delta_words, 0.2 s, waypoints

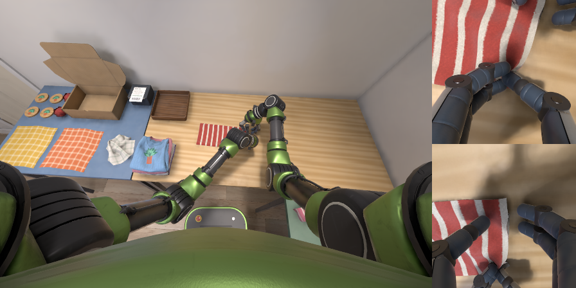R 188 806 500, -5 100 -3, 99 5 -13, 31, tips 0 -25 145, 12 23 146, -12 24 147. L 153 804 410, -3 93 37, 100 3 1, 0, tips 0 6 145, 12 -1 146, -12 -2 146. Base. Head 0 63. Camera 829, 0 89 45, 100 0 0

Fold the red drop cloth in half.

R down 2 open 1t500500500i500501500m500500500 L right 0t500471481i500523486m500523487 B500500500
